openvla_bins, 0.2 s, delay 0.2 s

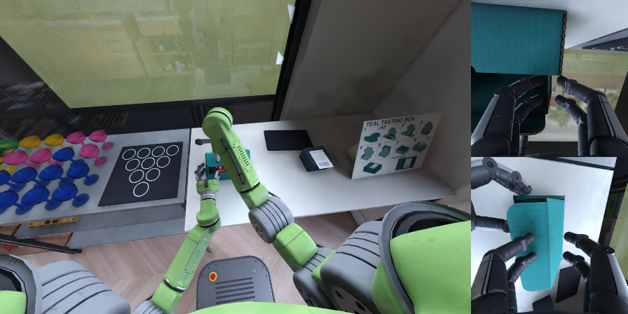R -62 -26 700, -4 28 96, -10 -96 27, 46, tips 19 -31 146, 18 31 147, -18 31 146, -18 -31 146. L -134 50 748, -15 -71 69, -99 13 -7, 19, tips 18 18 146, 18 -17 146, -18 -18 147, -18 18 147. Base. Head -7 52. Camera 1482, 0 -62 -79

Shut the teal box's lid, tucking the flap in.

128 128 128 128 128 128 94 128 128 128 128 128 128 128 128 128 128 128 128 100 137 120 122 120 119 40 128 128 128 128 128 128 128 128 128 128 128 128 128 128 128 128 128
